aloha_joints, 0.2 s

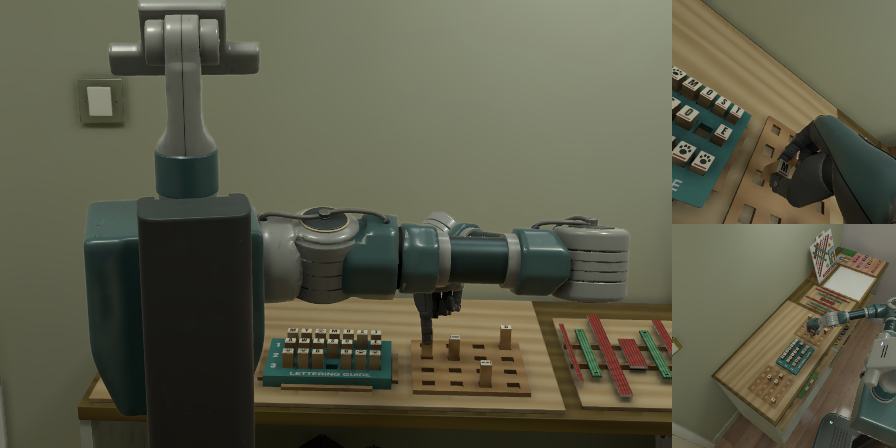R joints 102 99 -117 125 -131 56 -123, 419 -405 85, 0 -1 -100, 95 -31 0, 5, tips 15 32 124, 16 59 126, 7 44 68, -10 40 60, -21 40 55. Torso joints 661. Base. Camera -1240 44 830, 94 -17 -31, -17 -98 0
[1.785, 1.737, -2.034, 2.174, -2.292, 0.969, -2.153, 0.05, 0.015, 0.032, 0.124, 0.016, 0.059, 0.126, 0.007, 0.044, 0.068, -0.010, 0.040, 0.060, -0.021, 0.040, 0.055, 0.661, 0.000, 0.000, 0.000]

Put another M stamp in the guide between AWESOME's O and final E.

[1.810, 1.705, -1.957, 2.207, -2.216, 1.059, -2.171, 0.00, 0.016, 0.047, 0.119, 0.018, 0.046, 0.121, 0.007, 0.044, 0.066, -0.010, 0.040, 0.058, -0.021, 0.041, 0.054, 0.661, 0.000, 0.000, 0.000]
